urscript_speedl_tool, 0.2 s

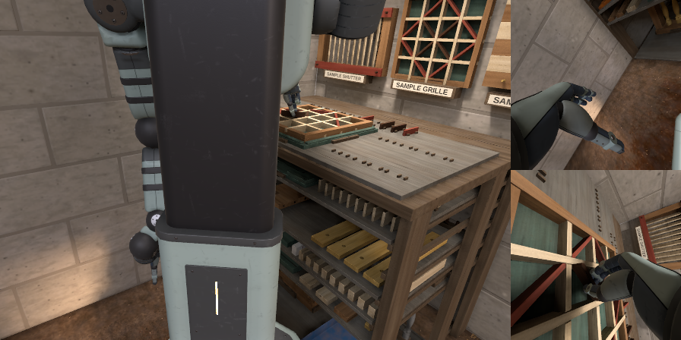R 140 260 1109, 27 96 0, 19 -5 98, 3, tips 13 31 105, 20 46 105, 6 47 105, -8 36 47. L -289 661 757, -3 100 7, 35 8 -93, 81, tips 13 10 103, 18 -89 104, 3 -89 105, -11 -90 102. Base. Camera 1150, 1 40 92, 100 -3 0

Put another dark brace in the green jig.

speedl(in_tool([0.008, -0.003, 0.008, 0.01, 0.00, -0.02]), a=5) # right
rq_move(255) # right
set_thumb([0.000, 0.000, 0.000]) # right
set_index([0.000, 0.000, 0.000]) # right
set_middle([0.000, 0.000, 0.000]) # right
set_ring([0.000, 0.000, 0.000]) # right
speedl(in_tool([0.000, 0.000, 0.000, 0.00, 0.00, 0.00]), a=5) # left
rq_move(0) # left
set_thumb([0.000, 0.000, 0.000]) # left
set_index([0.000, 0.000, 0.000]) # left
set_middle([0.000, 0.000, 0.000]) # left
set_ring([0.000, 0.000, 0.000]) # left
set_base([0.000, 0.000, 0.00])
